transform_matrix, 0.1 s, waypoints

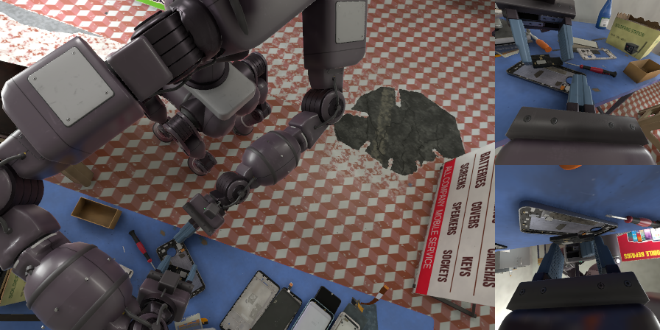R 498 -520 45, -27 60 -76, -91 -41 0, 52. L 447 -469 25, -4 -100 -8, -100 4 0, 0. Camera 540 -448 726, -14 31 -94, 73 68 11
right matrix: 0.314 -0.911 -0.267 0.498 -0.687 -0.412 0.599 -0.520 -0.656 -0.004 -0.755 0.045; gripper: 0.052
left matrix: -0.006 -0.999 -0.038 0.447 -0.085 0.038 -0.996 -0.469 0.996 -0.003 -0.085 0.025; gripper: 0.000

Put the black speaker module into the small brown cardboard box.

right matrix: 0.320 -0.908 -0.271 0.501 -0.683 -0.419 0.599 -0.525 -0.657 -0.006 -0.754 0.062; gripper: 0.050
left matrix: 0.002 -0.999 -0.036 0.447 -0.100 0.036 -0.994 -0.469 0.995 0.006 -0.100 0.022
